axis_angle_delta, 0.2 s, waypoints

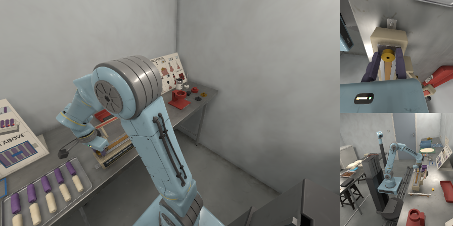R 460 103 81, 0 0 -100, 93 36 0, 35. Base. Camera -1 122 550, 53 -58 -62, -74 -68 0

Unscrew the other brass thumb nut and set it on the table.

position: 0.1 -0.9 0.1; rotation: 0.01 -0.01 -1.00 28.0
base: 0.0 0.0 0.0
